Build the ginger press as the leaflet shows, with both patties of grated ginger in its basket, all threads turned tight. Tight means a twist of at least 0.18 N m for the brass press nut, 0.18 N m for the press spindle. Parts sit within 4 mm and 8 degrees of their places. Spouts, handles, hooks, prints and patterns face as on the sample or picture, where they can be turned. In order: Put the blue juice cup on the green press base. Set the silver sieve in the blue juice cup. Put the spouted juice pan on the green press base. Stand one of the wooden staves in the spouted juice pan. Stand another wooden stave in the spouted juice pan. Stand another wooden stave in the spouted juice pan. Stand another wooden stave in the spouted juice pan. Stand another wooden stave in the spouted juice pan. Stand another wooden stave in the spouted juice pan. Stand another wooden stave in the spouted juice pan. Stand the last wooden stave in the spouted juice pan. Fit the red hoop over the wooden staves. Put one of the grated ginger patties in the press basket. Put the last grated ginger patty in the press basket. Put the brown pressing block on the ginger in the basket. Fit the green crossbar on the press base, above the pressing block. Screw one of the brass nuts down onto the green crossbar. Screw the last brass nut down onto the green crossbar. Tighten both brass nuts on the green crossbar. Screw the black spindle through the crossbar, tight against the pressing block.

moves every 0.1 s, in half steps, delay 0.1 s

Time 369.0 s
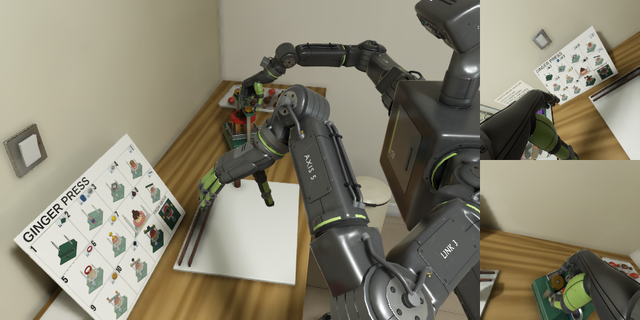C532 R507632547485596478418500557024t515520625i515574626m507543574r490540566l478539559e611591557 L501606383499600500600501491096t515512623i521394624m504394625r487393622l472396602e544592315

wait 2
Rt500505500i500494500
hold
Rt500505500i500493500
Rt500505500i500493500
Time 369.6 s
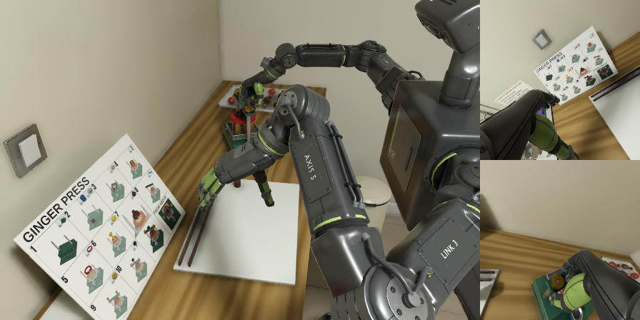C532 R507632547485596478418500557018t515523625i515569626m507543574r490540566l478539559e611591557 L501606383499600500600501491096t515512623i521394624m504394625r487393622l472396602e544592315

Rt500505500i500498500
Rt500505500i500499499
Rt500505500
Rt501507498i501489497
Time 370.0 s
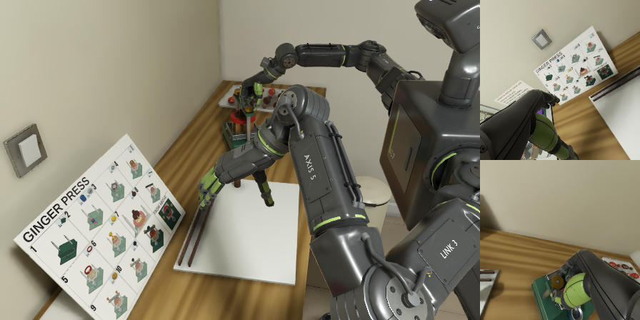C532 R507632547485596478418500557012t515529625i515569626m507543575r490540566l478539559e611591557 L501606383499600500600501491096t515512623i521394624m504394625r487393622l472396602e544592315

Rt502522492i504472491m500500497r500500498l501500498
Rt504536483i507459481r500500497
Rt505540479i509456476m500500497l501500497
Ri509457477m500500497r500500497
Rt505540479m500500497r500500497l501500498
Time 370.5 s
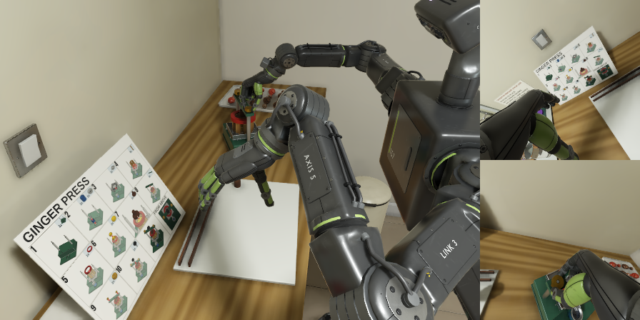C532 R507632547485596478418500557009t515531624i515566625m507543571r490540563l479539557e611591557 L501606383499600500600501491096t515512623i521394624m504394625r487393622l472396602e544592315

R503496496m500500497l501500498
Ri509456476m500500497r500500497l500500498
hold
R503494496500504500500t505538480m500500497r500501497l500500498
R503494496500512500500
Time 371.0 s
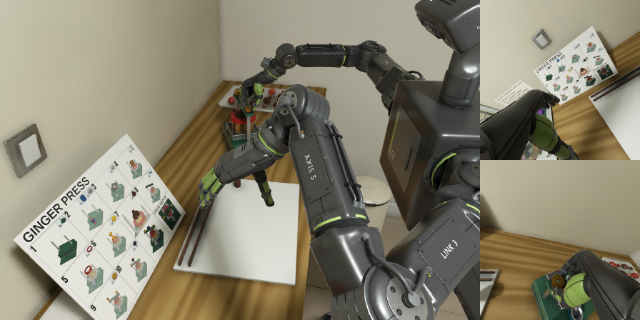C532 R507632547484596478418500558009t515531624i515567625m507543567r490540559l479540554e611591557 L501606383499600500600501491096t515512623i521394624m504394625r487393622l472396602e544592315

R503494496500520500500m500500497r500501498l500501498
R504494496502528499500
R504496496502528499500
R504496498500524500500m500501499r500501499l500501499
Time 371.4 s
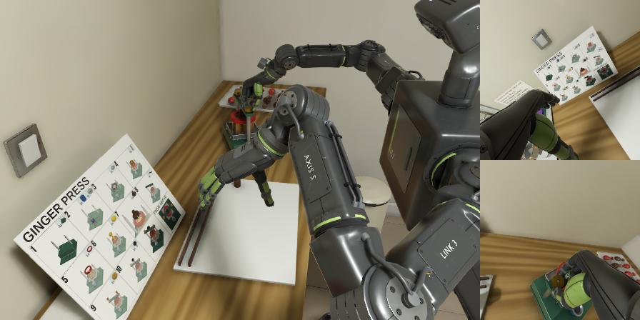C532 R507632547481596482429500570008t512532623i516567626m507543564r490541557l478540552e609590557 L501606383499600500600501491096t515512623i521394624m504394625r487393622l472396602e544592315

R504494498499516498500
hold
R504496500t512537481m500501499r499501499l500501499
hold
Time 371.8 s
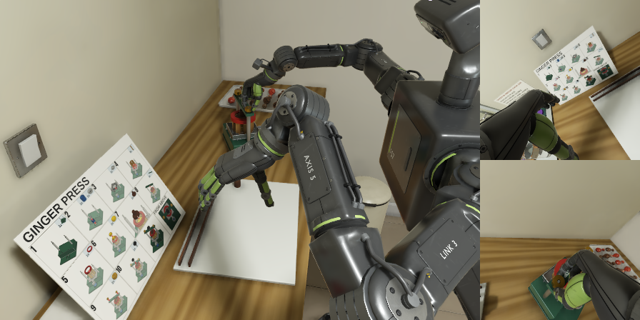C532 R507632547480596483435500576009t510532623i516567626m507545563r490542556l478542551e608590557 L501606383499600500600501491096t515512623i521394624m504394625r487393622l472396602e544592315

hold
Rt506521493i503475492
Rt499500500i500499500m500499501r501500500l500499500
Rt500498500i500502500
Rt500496500i500504500
Rt501488500i499509499m500500503r500499502l501499502
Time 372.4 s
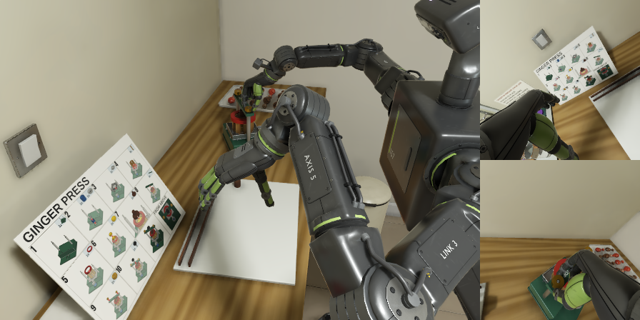C532 R508632547480597483436500577013t510530623i516570626m507544563r491542556l477541551e608590557 L501606383499600500600501491096t515512623i521394624m504394625r487393622l472396602e544592315

Rt503488500i499509499m500500506r500499504l501499503
Rt504492500i499505499r500497505l501499506
Rt503498501i499498500m499500506r500499506l501499505
Rm499500505l500499503
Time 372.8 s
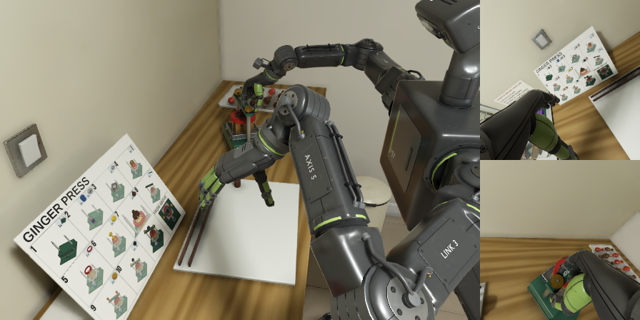C532 R508632547480597483436501577027t514519624i515577625m507544569r491540561l478540556e608590557 L501606383499600500600501491096t515512623i521394624m504394625r487393622l472396602e544592315

Rm499500505r499501503l500500502
Rt501500500m500500502r500500502l500500502
Rt501500500m500500501r500500502
Rm500500501r500500502
R503494496l501500501
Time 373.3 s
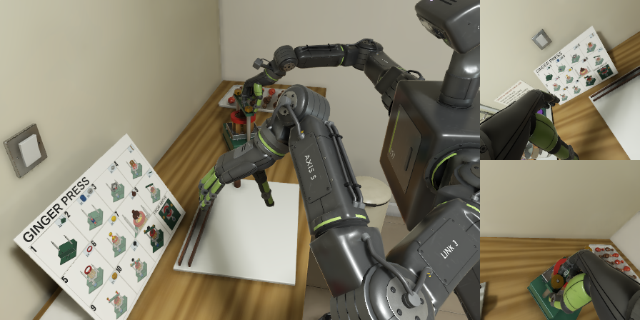C532 R508632547480597483436501576025t515519624i515574626m506544574r490540565l478539559e608590557 L501606383499600500600501491096t515512623i521394624m504394625r487393622l472396602e544592315

R503490496
R501484497
R502478499
R502476499
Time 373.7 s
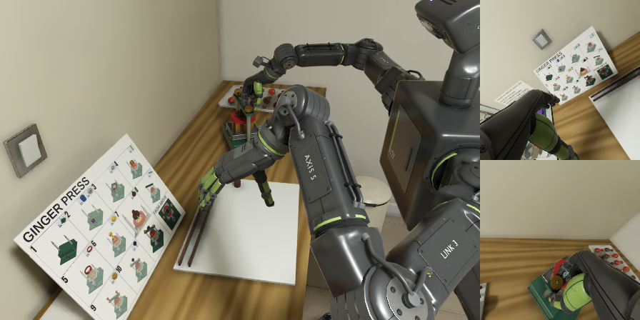C532 R508629547480597483435501576025t515519624i515574626m506544574r490541566l479539559e608589557 L501606383499600500600501491096t515512623i521394624m504394625r487393622l472396602e544592315

R502482499
R501488497
hold
hold
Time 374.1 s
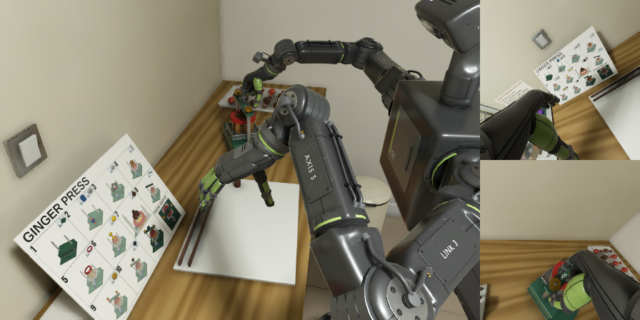C532 R507627547480597483436501576025t515519624i515574626m506544574r490541566l479539559e607589557 L501606383499600500600501491096t515512623i521394624m504394625r487393622l472396602e544592315

hold
Rt500499500i500501500m500500501
Rt500493501i501509501m500501511
Rt500482501i502519501m499513533
Rt500473499i505526499m499543547
Rt500475498i506522498m500557539
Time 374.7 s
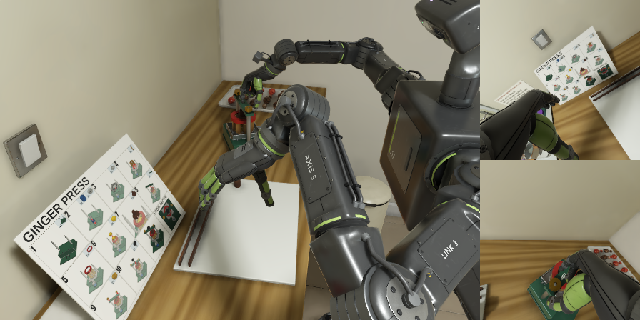C532 R507627547480597483436501576055t515504626i517593627m505555607r490541566l479539559e607589557 L501606383499600500600501491096t515512623i521394624m504394625r487393622l472396602e544592315

Rm501545519
Ri504505499m501525503
Rm501511499
hold
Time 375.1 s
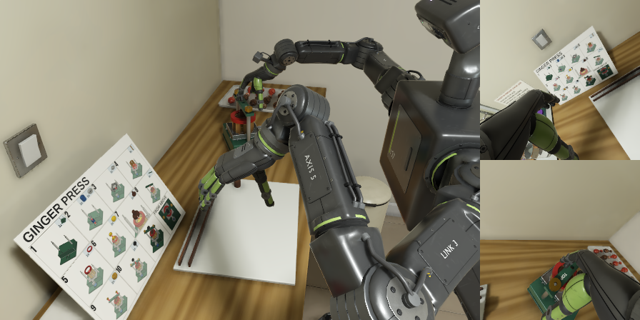C532 R508627547480597483436501576096t515488623i523606624m506602626r490541566l479539559e607589557 L501606383499600500600501491096t515512623i521394624m504394625r487393622l472396602e544592315

hold
hold
Rm500501500
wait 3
R500492504502500499500t500508501i500496501m500495500
R498486514t500517501i500488501m500488500e496488497
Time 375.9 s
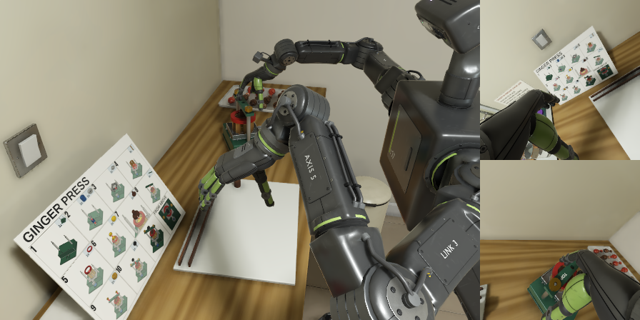C532 R507626548481597483436500576096t515489623i523605625m506606625r490541566l479539559e607589557 L501606383499600500600501491096t515512623i521394624m504394625r487393622l472396602e544592315

R494482528503502496500i500487501m500487500
R489480539504502496500t500513500i500489500m500488500
R486484543506502495500t500514500i500490499m500488500
R486488543506502495500t500514500i500489500m500488500
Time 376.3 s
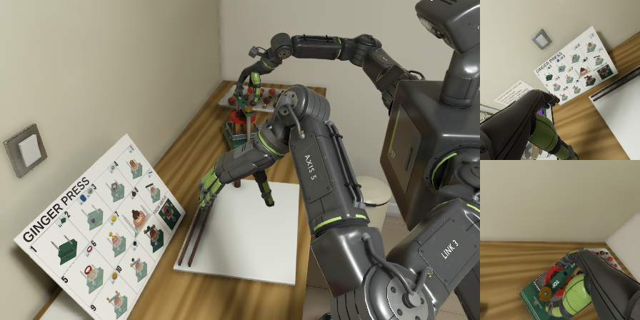C532 R505623556484598486436500577066t515508624i523589626m506590625r490541566l479539559e605585556 L501606383499600500600501491096t515512623i521394624m504394625r487393622l472396602e544592315

R486490543505502493500t500508500i500489500m500488500
R487492545505502493500t500504500i500490500m500489500
R485494546506502495500t500502500i500495500m500495500
R488496547506502495500t500498500i501500500m500501500
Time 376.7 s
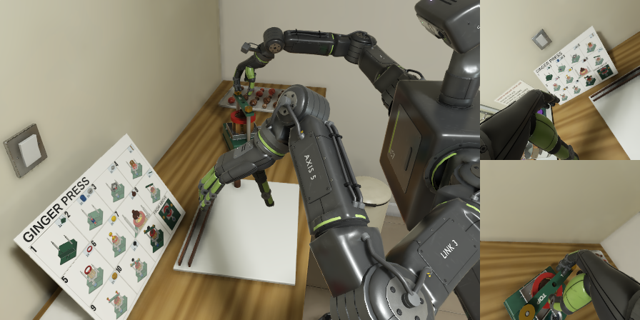C532 R501622566489599490438501578044t515517624i523577625m506576625r490541566l479539559e600583555 L501606383499600500600501491096t515512623i521394624m504394625r487393622l472396602e544592315

R488496547504502496500t501510499i500495500m500496499r500500499l500500499
R488498547504502496500t500501500i500498500m500498500r500499500l500499500
R490500546506502495500t501512498i499493499m500493499r500500499l500500499
R489502544506500495500t500497501i500501500m500500501r500500501l500500501e475486490
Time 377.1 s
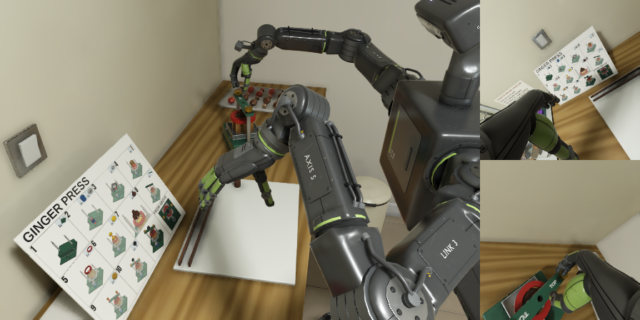C532 R498622577493600493439501579037t515522624i523574625m506574625r490540566l479539559e594581554 L501606383499600500600501491096t515512623i521394624m504394625r487393622l472396602e544592315

R490506543506500495500
R492506542507502496500
R497512529505502497500t500497500
R498512514
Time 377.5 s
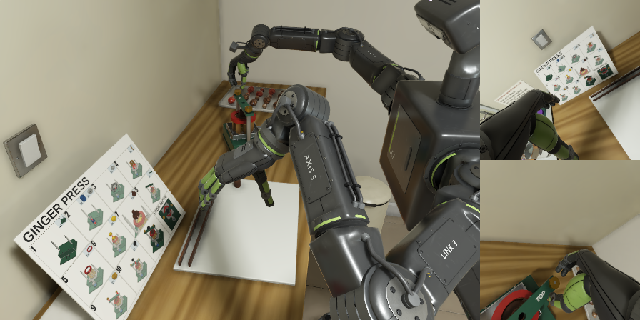C532 R496625586496600497439500579040t515519625i523575625m506574626r490540566l479539560e589579552 L501606383499600500600501491096t515512623i521394624m504394625r487393622l472396602e544592315

R503506505
hold
R503496496
hold
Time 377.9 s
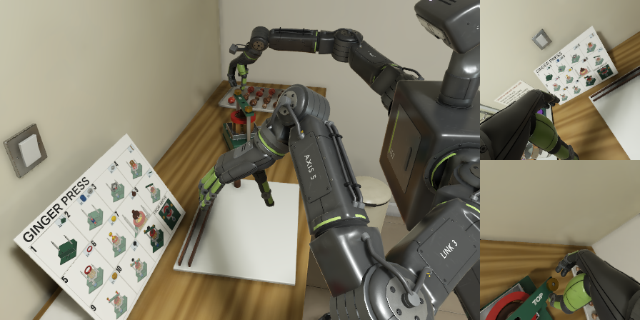C532 R496626587496600498439500579041t515519624i523575625m506574626r490540566l479539560e589580552 L501606383499600500600501491096t515512623i521394624m504394625r487393622l472396602e544592315

hold
hold
R501502497
R501508497
R501516497
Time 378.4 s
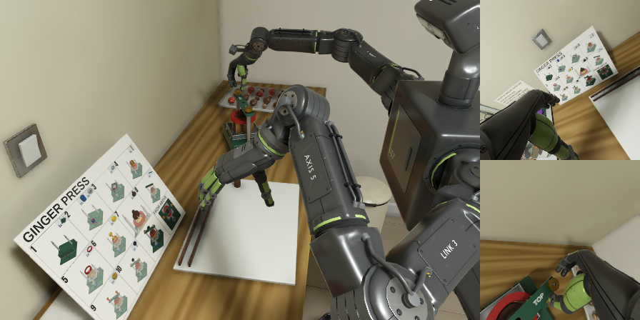C532 R496627587496600498439500579041t515519624i523575625m506574626r490540566l479539560e589580552 L501606383499600500600501491096t515512623i521394624m504394625r487393622l472396602e544592315

R503520496
R503518496
R501510497500502500500
R502504499
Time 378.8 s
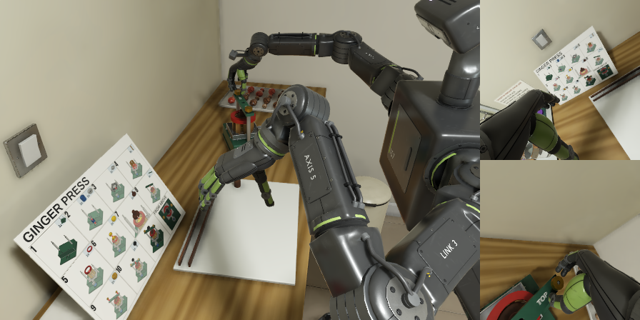C532 R496632587497600497440500580041t515519624i523575625m506574626r490540566l479539560e588581552 L501606383499600500600501491096t515512623i521394624m504394625r487393622l472396602e544592315

hold
R503496496
hold
Rt500505500i500495500m500494500
hold
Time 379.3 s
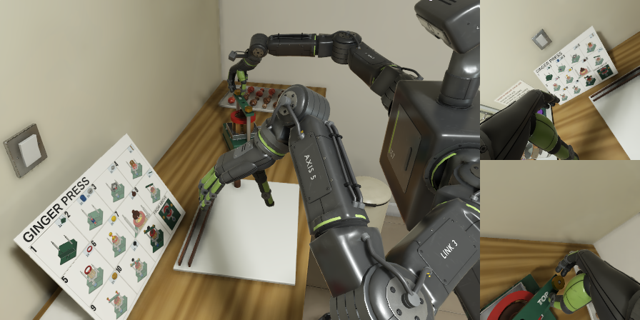C532 R496632587497600497440500580040t515519624i523574625m506573626r490540566l479539560e588582552 L501606383499600500600501491096t515512623i521394624m504394625r487393622l472396602e544592315

Rt500505500i500495500m500494500
Rt500504500i500495500m500494500
R503496496t500504500i500495500m500494500
Rt500504500i500495500m500499499
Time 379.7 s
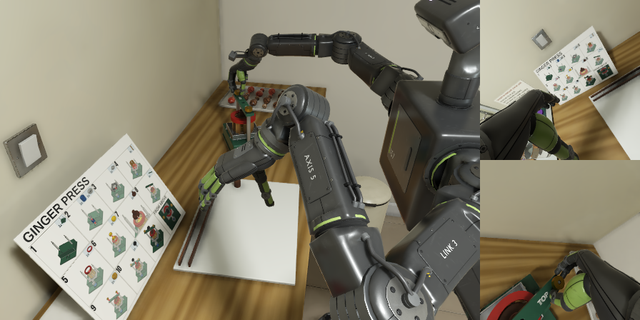C532 R496632587497600498440500580027t515525624i523567625m506567626r490540566l479539560e588582552 L501606383499600500600501491096t515512623i521394624m504394625r487393622l472396602e544592315

Rt500504500i500495500m500500499
R504496496t500504500i500495500
R504494496t500505500i500499500
R503494496501506502500t500506498i499495498m500496498r500500499
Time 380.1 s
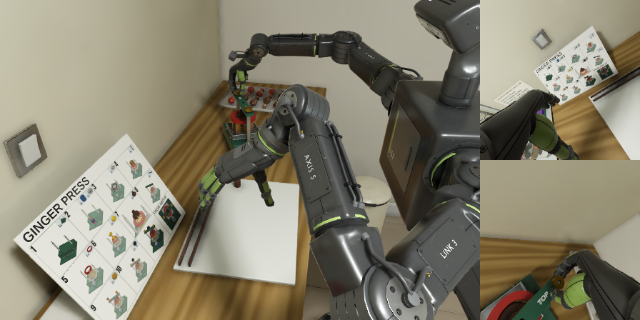C532 R496632587497600497440500580023t515529625i524565626m506568626r490540566l479539560e589582552 L501606383499600500600501491096t515512623i521394624m504394625r487393622l472396602e544592314

R503496496501512502500t502522492i498486495m499487495r500500497l500500498
R501496497500520500500t504536483i497478492m499480492
R501494497500526500500t506540479i497476490m499478490r500500497l501500497
R504494498500524500500r500500497l501501497
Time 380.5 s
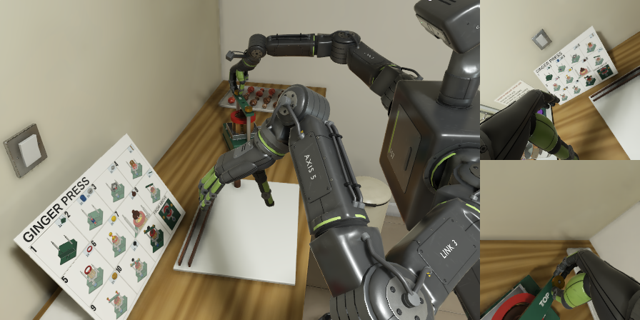C532 R496632586496600498452500588018t515532624i525561625m506567625r490540563l479539558e586581552 L501606383499600500600501491096t515512623i521394624m504394625r487393622l472396602e544592314

R504494498502518499500t506539480i495480492m500478490r500500497
R507496501502510499500t502536481i495488495m500475488r500500497l501500498
Rt500535482i495488496m499472487r500500497l500500498
Rt501523486i497483493m497481491l500500498
